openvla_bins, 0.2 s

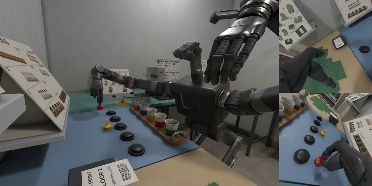R -254 51 837, -2 99 14, 26 14 -96, 5, tips 15 34 124, 24 53 126, 6 56 125, -10 41 61, -22 40 55. L 200 -38 314, -4 98 22, 82 -9 56, 96, tips 15 12 123, 21 -106 124, 4 -106 125, -13 -107 122, -28 -104 102. Base. Camera 327, 3 -98 -21

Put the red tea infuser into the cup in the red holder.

147 105 113 128 128 128 0 128 128 128 128 128 128 128 128 128 128 128 128 128 128 128 128 128 128 128 128 128 255 128 128 128 128 128 128 128 128 128 128 128 128 128 128 128 128 128 128
